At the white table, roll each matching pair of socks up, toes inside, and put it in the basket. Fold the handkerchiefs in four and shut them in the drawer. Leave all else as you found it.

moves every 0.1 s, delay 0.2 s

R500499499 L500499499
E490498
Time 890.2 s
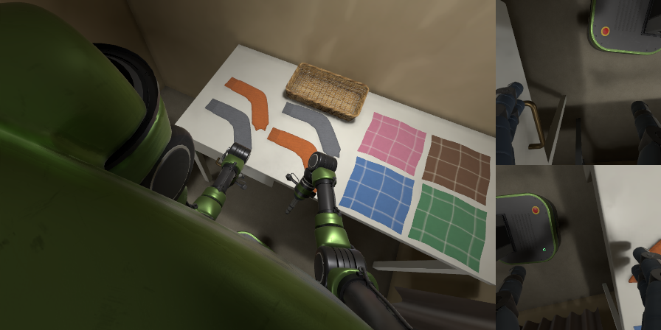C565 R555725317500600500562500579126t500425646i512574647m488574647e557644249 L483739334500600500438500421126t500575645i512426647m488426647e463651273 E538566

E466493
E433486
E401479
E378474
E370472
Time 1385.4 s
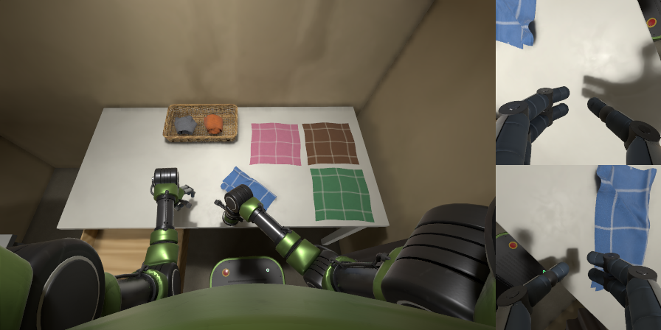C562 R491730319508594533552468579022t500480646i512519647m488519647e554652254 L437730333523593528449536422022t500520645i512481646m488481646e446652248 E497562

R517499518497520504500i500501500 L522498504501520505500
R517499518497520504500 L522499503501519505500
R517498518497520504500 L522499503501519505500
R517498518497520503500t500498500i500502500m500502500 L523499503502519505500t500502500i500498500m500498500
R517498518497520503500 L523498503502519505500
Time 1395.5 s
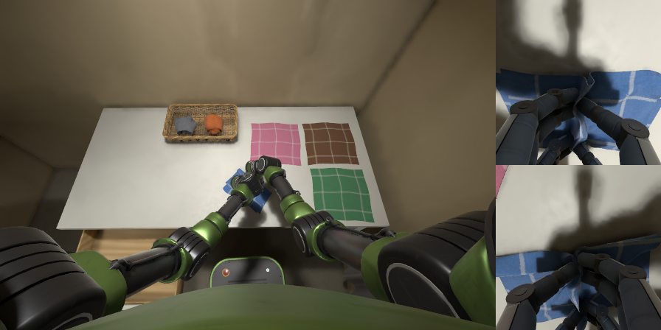C562 R509744358498600491576496435000t500492642i512508645m488507645e547647279 L497744344509600503424504565000t500506642i512493644m488492644e462648267 E497562

R500482500502500502500 L500482499
R500480500 L500480500501500501500
R500478500 L500478499
R500477499 L499478498
R500477498 L500477499
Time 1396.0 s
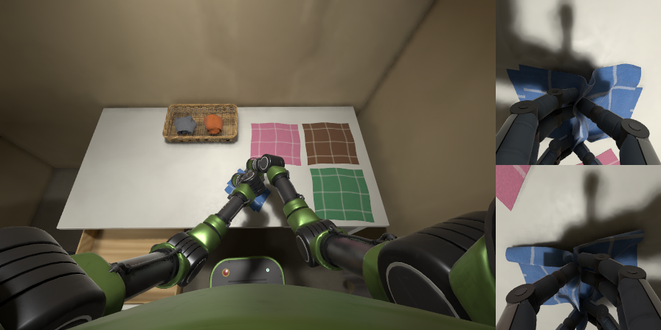C562 R509736359495600494576500435000t500492642i512508645m488507645e549649274 L497736344505600506424500565000t500506642i512493644m488493644e460649264 E497562

R500476499 L500477499
R499476499 L500477499
R500477499 L500477499
R500477499 L500476499
R500477500 L500477499
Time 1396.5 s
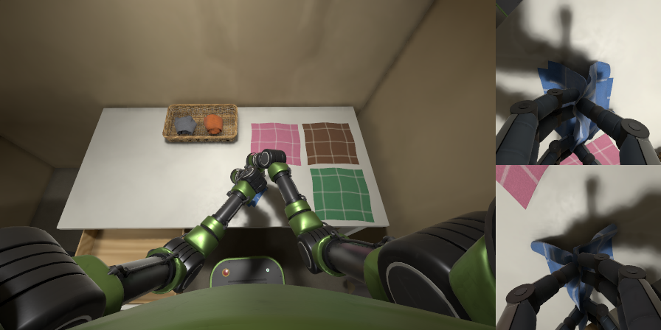C562 R509726359495600494576500435000t500492642i512508645m488507645e550650270 L497726344506600506424500565000t500506642i512493644m488493644e458650261 E497562

R500478499 L499478499
R500482499 L499482499
R500485499 L499485499
R500490499 L500491499
R500495499 L500495499
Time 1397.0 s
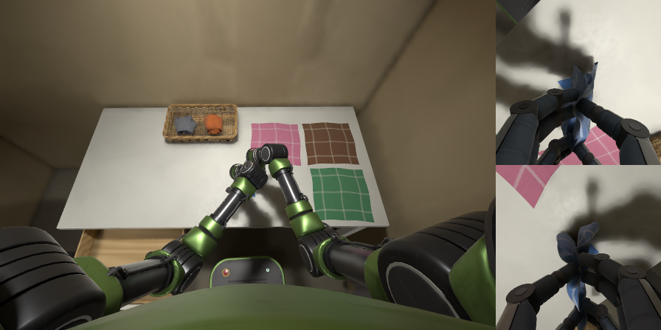C562 R509717359495600494576500435000t500492642i512508645m488507645e551650268 L497717344506600506424500565000t500506642i512493644m488493644e457651260 E497562

hold
hold
hold
hold
hold
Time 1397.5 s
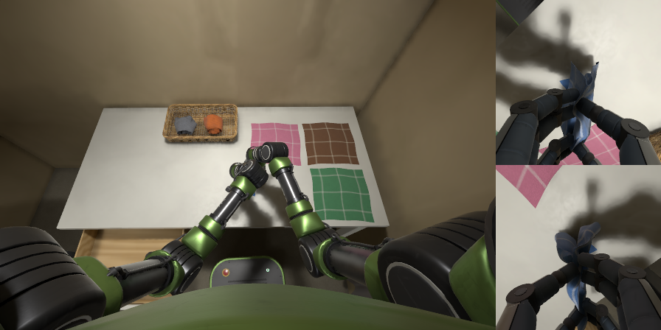C562 R509715359495600494576500435000t500492642i512508645m488507645e551651268 L497715344505600506424500565000t500506642i512493644m488493644e457651259 E497562

hold
L499499498
hold
hold
hold
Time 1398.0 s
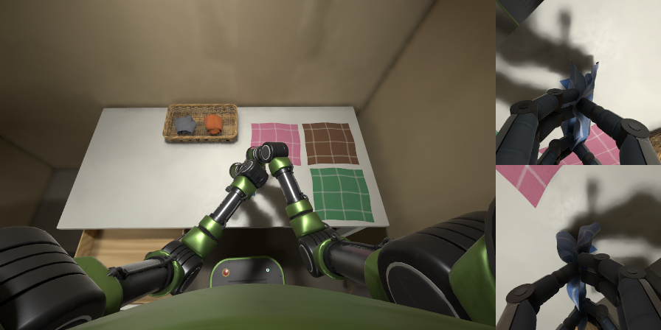C562 R509715359495600494576500435000t500492642i512508645m488507645e551651268 L496715344505600506424500565000t500506642i512493644m488493644e457651259 E497562

hold
R500498499
R500497499 L500498499
R500494499 L500495499
R500491499 L500491499
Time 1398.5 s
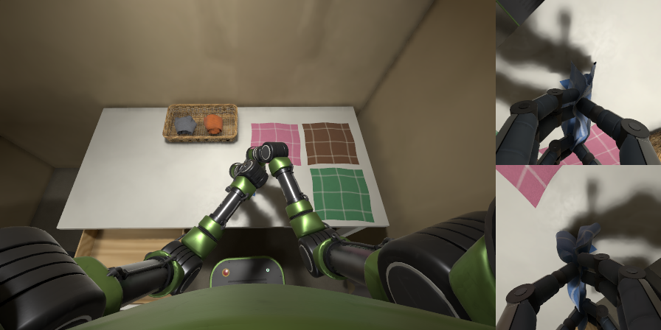C562 R509715359495600494576500435000t500492642i512508645m488507645e551651268 L496715344505600506424500565000t500506642i512493644m488493644e457651259 E497562

R500487499 L499487499
R500483499 L499483499
R500481499 L500481499
R499481499 L500481499
R499484499t500509496 L500484499
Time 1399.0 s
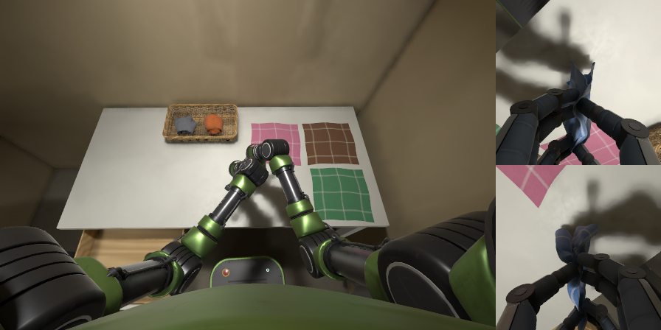C562 R509710359495600494576500435000t500492642i512508645m488507645e551651268 L496710344505600506424500565000t500506642i512493644m488493644e456651259 E497562

R500487499 L500487499
R500491499 L500491499t500492497
hold
Li500507498
R500499499 L499499499i500508497m500507497
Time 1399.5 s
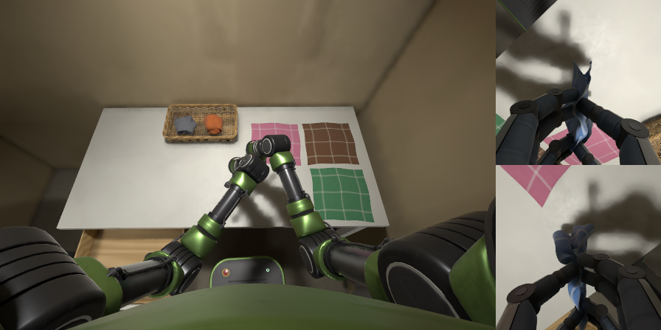C562 R509704359495600494576500435000t500493642i512507645m488507645e551651268 L496704344505600506424500565000t500506642i512493644m488493644e456651259 E497562

Lt500492496i500508497
hold
Li500508497
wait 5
R500499500 L500499499
R501498500501500499500 L501500500501500499500
R502497502504500497500 L502501502504500497500
R503496504507500495500 L503502504507500495500
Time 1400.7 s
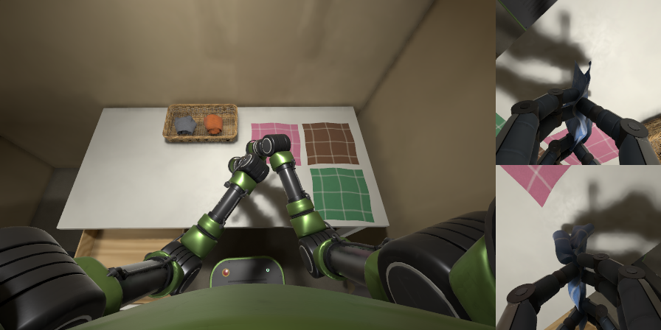C562 R509704359495600494576500435000t500493642i512507645m488507645e551651268 L496704344505600506424500565000t500506642i512493645m488493644e456651259 E497562

R504494506510500492500 L505502507510500492500
R505492508512500490500 L507503509512500490500
R506492509513500488500 L508504510513500488500
R506492510514500488500 L508504511514500488500
R506493509514500488500 L508504512514500488500m500507497
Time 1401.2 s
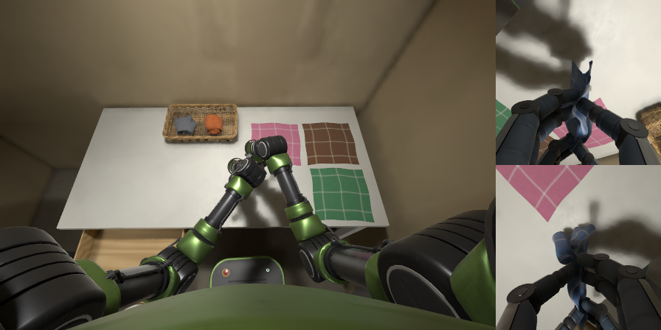C562 R511702362506600507576500435000t500493642i512507645m488507645e551651266 L499705348516597519424500565000t500506642i512493645m488493644e454651256 E497562

R507493509514500488500 L508504512514500488500
R506492509514500488500 L509504512514500488500
R506492509514500487500 L509504512515500488500
R505493508515500487500 L509504512515500488500
R505494507515500488500 L509504512515500488500
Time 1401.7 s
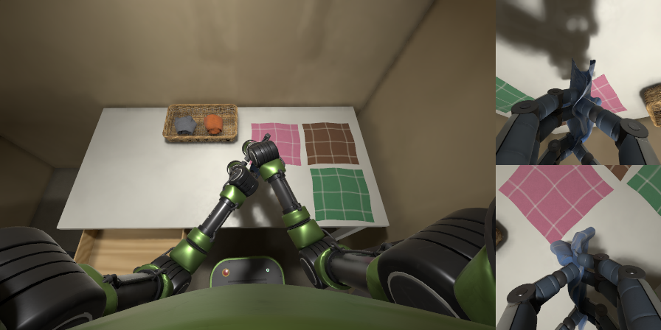C562 R514698367524593528576500435000t500493642i512507645m488507645e551651262 L503707354533586539424500565000t500506642i512493645m488493644e450652250 E497562

R504494505514500488500 L508504511514500487500
R502493503514500488500 L507504509514500487500
R501494502514500488500 L507504508514500488500
R501495501514500488500 L506503507514500489500
R501496501512500490500 L505503506512500490500
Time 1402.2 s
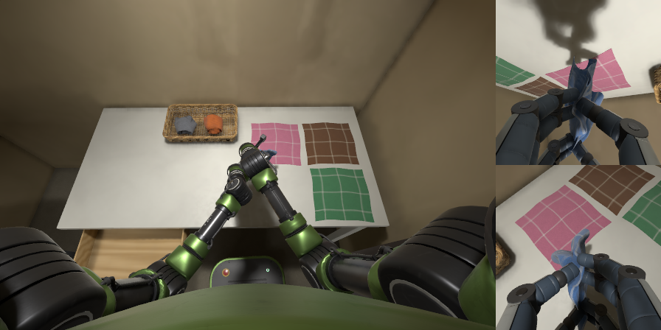C562 R516695371541578547575500434000t500493642i512507645m488507645e552652259 L507708360548568556424500565000t500506642i512493645m488493644e448652247 E497562

R501496501510500492500 L504502504510500492500
R500497500506500495500 L503501502506500494500
R500498500503500497500 L502500501504500497500
L501500500
hold
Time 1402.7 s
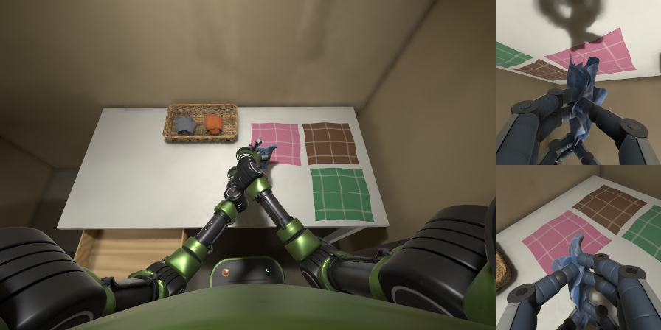C562 R517694372550564558575500434000t500493642i512507645m488507645e552652257 L510709363556552565424500565000t500506642i512493645m488493644e448652247 E497562

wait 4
Lt500493497i500507497m500506498
Lt500500501i500501499m500501500
Lt500507503i500495502m500495502
Lt500509503i500493502m500493502
Rm500493497 Lt500510503i500493502m500493502
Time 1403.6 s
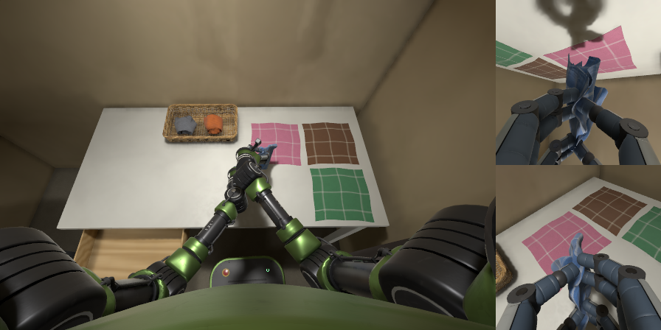C562 R517694372551564558576500434000t500493642i512507645m488507645e552652257 L510709363556551566424500565000t500506643i512493645m488493645e448652247 E497562

Lt500505501i500496501m500496501
hold
Lm500499500
Lt500501500i500498500m500498500
hold
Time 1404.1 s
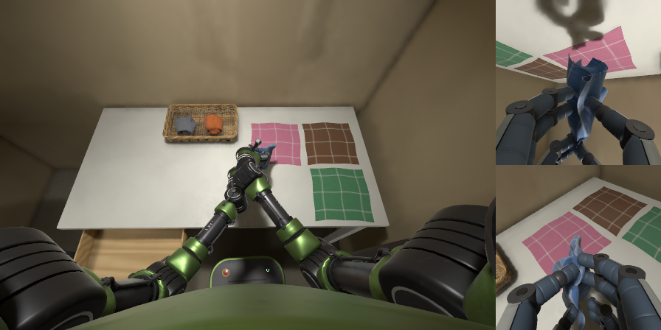C562 R517694372551564558575500434000t500493642i512507645m488507644e552652257 L510709363556551566424500565012t500516646i512486647m488486647e448652247 E497562

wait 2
Lt500503500i500498500m500497500
hold
Lt500502500m500498500
hold
L501500500
L502501502
L503502503
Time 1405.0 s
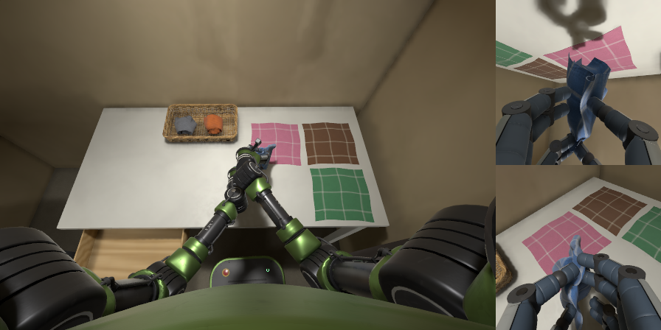C562 R517694372551564558575500434000t500493642i512507645m488507644e552652257 L510709363556551566424500565019t500519646i512483647m488482647e448652247 E497562

L504503503
L504503503
L504503503
hold
hold
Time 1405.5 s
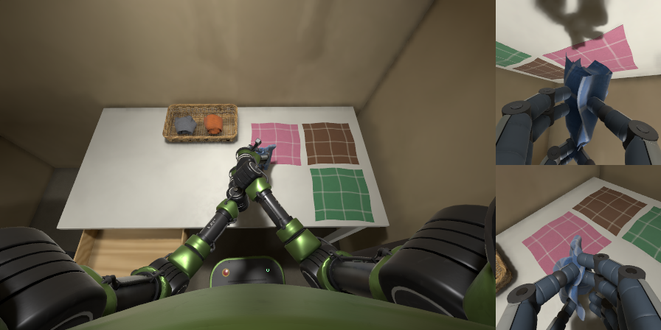C562 R517694372551564558575500434000t500493642i512507645m488507644e552652257 L511711365556551566424500565020t500519646i512482647m488482647e449652249 E497562

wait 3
Lt500503500i500497500m500497500
hold
Li500497500
hold
L501500500
L502501501
L503502502
L503502502
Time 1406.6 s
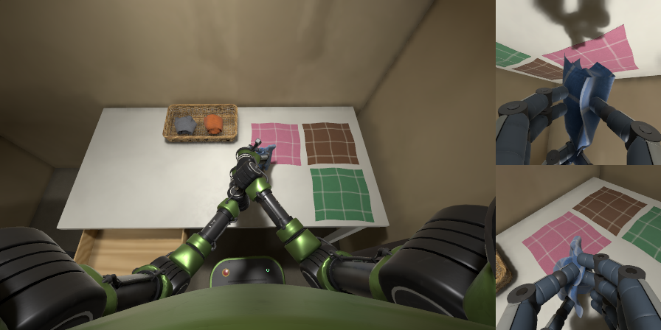C562 R517694372551564558575500434000t500493642i512507645m488507644e552652257 L512711366556551566424500565025t500522646i512479647m488479647e450652250 E497562

L502502502
hold
hold
hold
Lt500498499i500502499m500502499
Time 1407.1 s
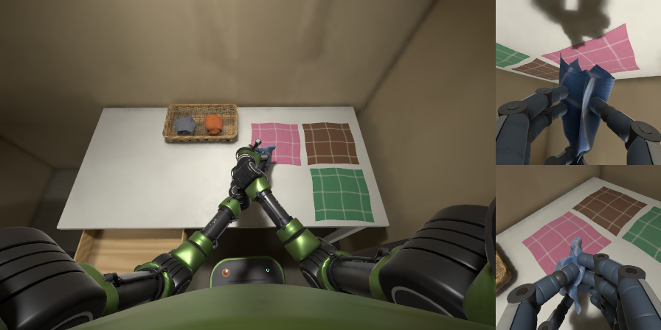C562 R517694372551564558575500434000t500493642i512507645m488507644e552652257 L513712367556551566424500565025t500522646i512479647m488479647e451652252 E497562

Lt500494498i500505498m500505498
Lt500498500i500502500m500502500
Lt500496499i500503499m500503499
Lt500492497i500506498m500506498
Lt500501500i500500501m500499500
Lt500496499i500503500m500503500
Lt500504502i500497501m500497501
Lt500496499i500503499m500503500
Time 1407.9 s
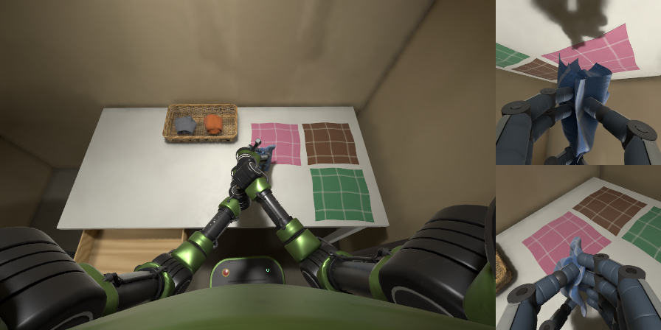C562 R517694372551564558575500434000t500493642i512507645m488507644e552652257 L513712367556551566424500565012t500514643i512485645m488485645e451652252 E497562

Lt500502501i500500501m500499501
Lt500497499i500504499m500503499
Lt500502502i500499501m500499501
Lt500497499i500503499m500503499
Lt500502501i500500501m500499501
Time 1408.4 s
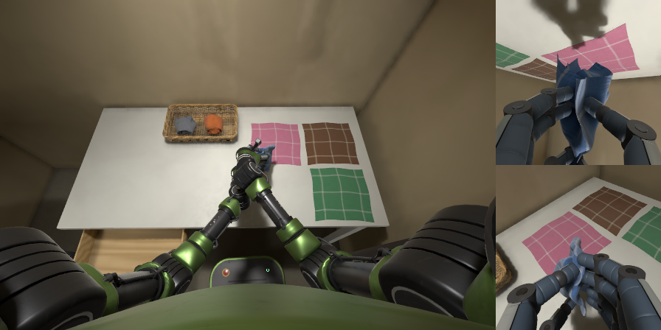C562 R517694372551564558575500434000t500493642i512507645m488507644e552652257 L513712367556551566424500565013t500515644i512485646m488485646e451652252 E497562

Lt500498500i500501500m500501500
Lt500493498i500505499m500505499
Lt500501500i500501500m500500501
Lt500496499i500505499m500504499
Lt500494498i500507498m500506498
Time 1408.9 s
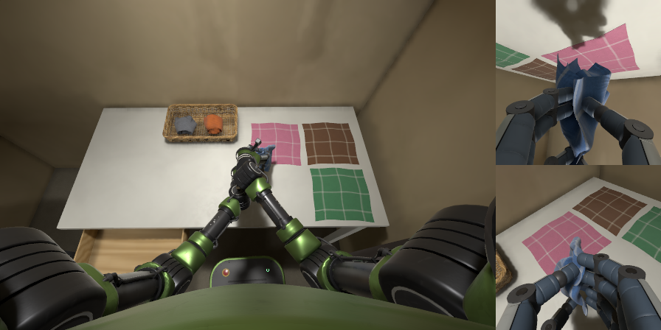C562 R517694372551564558576500434000t500493642i512507645m488507644e552652257 L513712367556551566424500565006t500511644i512488646m488488646e451652252 E497562

Lt500488495i500510496m500510496
Lt500489495i500509496m500509496
Lt500492496i500507497m500507497
hold
hold
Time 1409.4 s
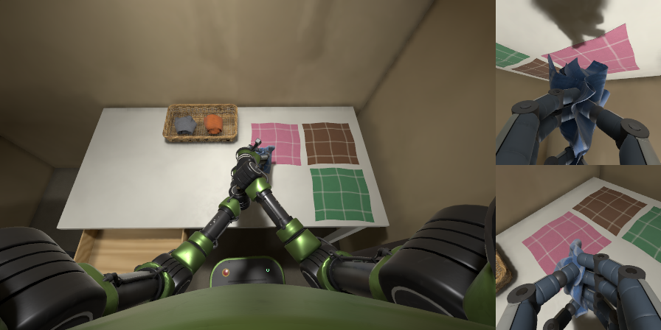C562 R517694372551564558575500434000t500493642i512507645m488507644e552652257 L513712367556551566424500565000t500506642i512494644m488493644e451652252 E497562

Lm500506498
hold
hold
hold
hold
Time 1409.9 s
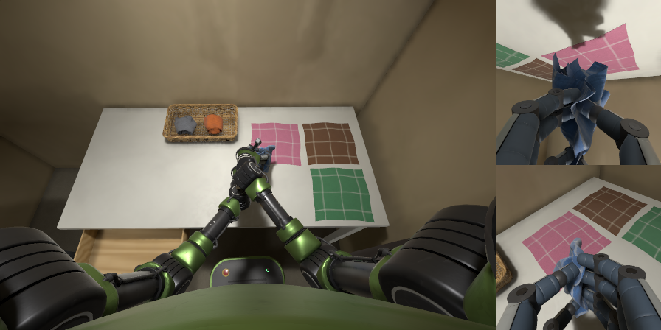C562 R517694372551564558576500434000t500493642i512507645m488507644e552652257 L513712367556551566424500565000t500506642i512494644m488493644e451652252 E497562

hold
R500499498499500501500 L499499498499500501500
R500500498497500503500 L497499496496500503500
R499502497494500505500 L495498493494500505500
R498503496491500508500 L493497490491500508500
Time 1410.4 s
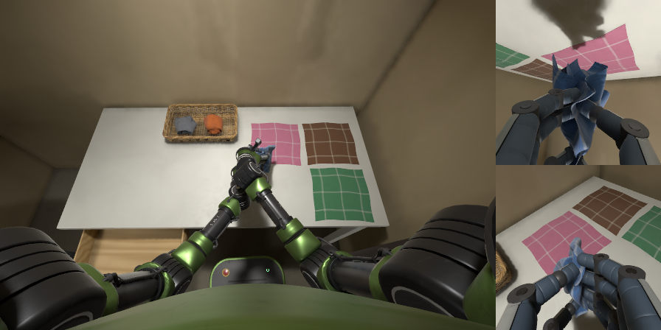C562 R517694372550564558576500434000t500493642i512507645m488507644e552652257 L513712367555552565424500565000t500506642i512494644m488493644e451652252 E497562

R498504496488500510500 L491497487488500510500
R498504495487500512500 L490497485486500512500
R497504495486500512500 L490496485486500512500
R497505493486500512500 L490496485486501512500
R496505492486500512500 L490495484486501512500
